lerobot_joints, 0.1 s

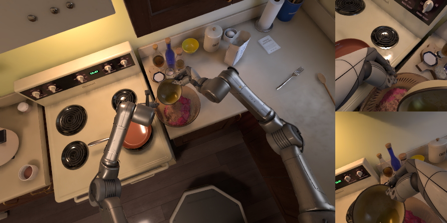R joints 54 27 -26 80 -139 56 -102, 793 6 180, 23 78 -59, 94 -33 -7, 0, tips 17 43 133, 24 55 135, 6 55 135, -12 49 131. L joints 51 33 -28 85 -142 90 -62, 742 124 81, 31 -61 -73, -36 -79 50, 0, tips 17 -43 134, 24 -56 135, 5 -57 135, -12 -55 131. Torso joints 665. Camera 375 67 929, 35 1 -94, -24 -97 -9
{"right_j1.pos": 53.8, "right_j2.pos": 27.0, "right_j3.pos": -25.9, "right_j4.pos": 79.7, "right_j5.pos": -138.6, "right_j6.pos": 56.4, "right_j7.pos": -102.0, "right_grip.pos": 0, "right_thumb_x.pos": 17.3, "right_thumb_y.pos": 42.8, "right_thumb_z.pos": 133.3, "right_index_x.pos": 23.8, "right_index_y.pos": 54.9, "right_index_z.pos": 134.8, "right_middle_x.pos": 5.7, "right_middle_y.pos": 54.8, "right_middle_z.pos": 134.7, "right_ring_x.pos": -11.6, "right_ring_y.pos": 49.2, "right_ring_z.pos": 130.9, "left_j1.pos": 50.7, "left_j2.pos": 33.4, "left_j3.pos": -27.9, "left_j4.pos": 84.9, "left_j5.pos": -142.0, "left_j6.pos": 90.3, "left_j7.pos": -62.2, "left_grip.pos": 0, "left_thumb_x.pos": 17.2, "left_thumb_y.pos": -42.6, "left_thumb_z.pos": 133.9, "left_index_x.pos": 24.4, "left_index_y.pos": -56.0, "left_index_z.pos": 134.8, "left_middle_x.pos": 5.4, "left_middle_y.pos": -56.8, "left_middle_z.pos": 134.8, "left_ring_x.pos": -11.8, "left_ring_y.pos": -55.1, "left_ring_z.pos": 131.1, "t1.pos": 664.6}

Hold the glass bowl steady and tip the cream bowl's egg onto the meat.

{"right_j1.pos": 50.1, "right_j2.pos": 27.4, "right_j3.pos": -25.2, "right_j4.pos": 83.7, "right_j5.pos": -141.5, "right_j6.pos": 50.5, "right_j7.pos": -101.0, "right_grip.pos": 0, "right_thumb_x.pos": 14.3, "right_thumb_y.pos": 75.9, "right_thumb_z.pos": 116.3, "right_index_x.pos": 20.2, "right_index_y.pos": 35.3, "right_index_z.pos": 124.9, "right_middle_x.pos": 5.8, "right_middle_y.pos": 44.1, "right_middle_z.pos": 128.9, "right_ring_x.pos": -11.3, "right_ring_y.pos": 47.5, "right_ring_z.pos": 129.6, "left_j1.pos": 50.7, "left_j2.pos": 33.3, "left_j3.pos": -27.8, "left_j4.pos": 84.8, "left_j5.pos": -141.8, "left_j6.pos": 90.3, "left_j7.pos": -62.2, "left_grip.pos": 0, "left_thumb_x.pos": 16.2, "left_thumb_y.pos": -78.1, "left_thumb_z.pos": 115.5, "left_index_x.pos": 20.7, "left_index_y.pos": -37.6, "left_index_z.pos": 125.8, "left_middle_x.pos": 5.6, "left_middle_y.pos": -46.6, "left_middle_z.pos": 129.6, "left_ring_x.pos": -11.1, "left_ring_y.pos": -50.1, "left_ring_z.pos": 128.8, "t1.pos": 664.7}
